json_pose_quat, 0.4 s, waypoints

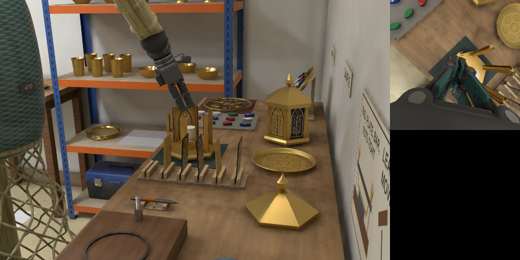R 589 270 150, 31 25 -92, 61 -79 0, 2. Base. Camera 1130 -951 502, -37 88 -31, 93 38 -2
{"arm": {"position": [0.589, 0.270, 0.150], "rotation": [0.068, -0.926, -0.318, -0.191], "gripper": 0.002}, "base": [0.000, 0.000, 0.000]}

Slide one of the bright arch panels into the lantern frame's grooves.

{"arm": {"position": [0.588, 0.270, 0.149], "rotation": [0.067, -0.926, -0.318, -0.191], "gripper": 0.026}}
